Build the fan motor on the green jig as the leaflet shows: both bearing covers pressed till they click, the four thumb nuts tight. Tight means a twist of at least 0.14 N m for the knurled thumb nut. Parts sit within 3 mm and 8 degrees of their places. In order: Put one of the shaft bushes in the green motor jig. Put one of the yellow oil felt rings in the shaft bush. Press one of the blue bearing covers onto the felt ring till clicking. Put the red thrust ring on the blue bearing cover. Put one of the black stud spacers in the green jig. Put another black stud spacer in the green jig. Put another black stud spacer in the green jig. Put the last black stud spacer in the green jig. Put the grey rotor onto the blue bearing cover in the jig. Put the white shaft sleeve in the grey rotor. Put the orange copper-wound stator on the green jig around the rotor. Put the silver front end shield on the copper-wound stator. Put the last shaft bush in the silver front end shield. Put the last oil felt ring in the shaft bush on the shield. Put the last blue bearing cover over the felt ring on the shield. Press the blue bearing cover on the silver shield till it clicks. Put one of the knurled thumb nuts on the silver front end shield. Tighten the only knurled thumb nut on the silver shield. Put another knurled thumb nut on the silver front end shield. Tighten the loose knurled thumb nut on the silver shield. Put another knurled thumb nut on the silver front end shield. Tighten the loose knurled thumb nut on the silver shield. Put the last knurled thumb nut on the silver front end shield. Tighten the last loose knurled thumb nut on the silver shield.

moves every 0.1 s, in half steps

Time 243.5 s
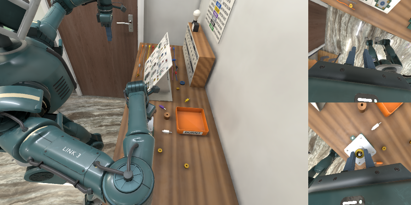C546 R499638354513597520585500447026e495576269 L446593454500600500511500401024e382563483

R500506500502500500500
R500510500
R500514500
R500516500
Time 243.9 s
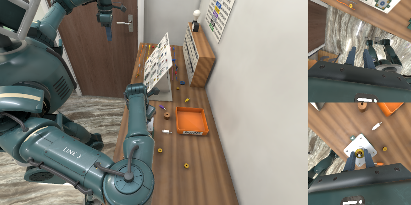C546 R499639355513597521585500447026e495577269 L446593454500600500511500401024e382563483

R500516500
R500522498
R502516500
hold
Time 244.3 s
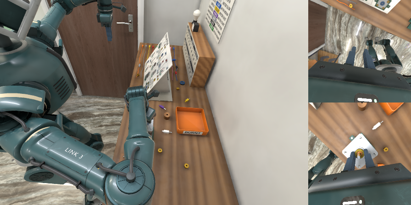C546 R499643354513597521585500447026e495579269 L446593454500600500511500401024e382563483

hold
hold
R500502500500500500515
R500502500500500500510
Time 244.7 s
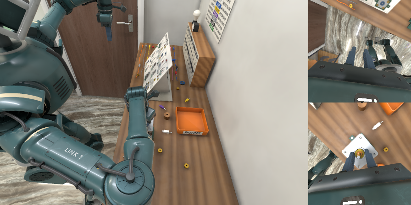C546 R499643354513597521585500447031e495579269 L446593454500600500511500401024e382563483

hold
hold
R498500500
hold
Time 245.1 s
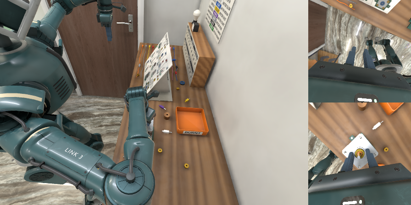C546 R499643354513597521585500447036e495579269 L446593454500600500511500401024e382563483

R500500500
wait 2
R500474500e498478498
R500446500e496466498
R502432500e496472498
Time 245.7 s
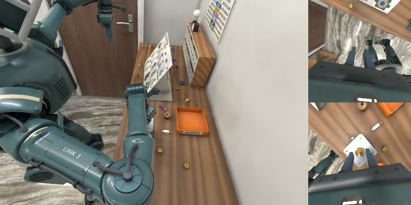C546 R499639354513597521585500447036e494576268 L446593454500600500511500401024e382564483

R506434500502500498515e494474492
R524450493506500496500
R545462486510500493500
R571464478514502491500
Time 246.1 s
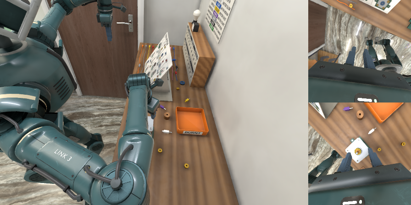C546 R503626353516596525585500447051e492572264 L446593454500600500512500401024e382564483

R589464471517502487500
R597462469521502485500
R598460467521502485500
R598458467521500485500
